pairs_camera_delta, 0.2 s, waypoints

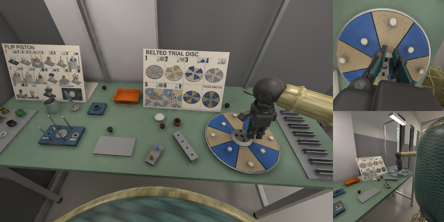R 379 95 655, 21 70 68, -17 71 -68, 17. Base. Head 17 47. Camera 606, 0 -68 -73

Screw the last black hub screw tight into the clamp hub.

position x=-1 y=+0 z=-2 rotation rx=-1.3 ry=-12.7 rz=-9.3 grip=+6 | head pan=-0.1 tilt=+0.0
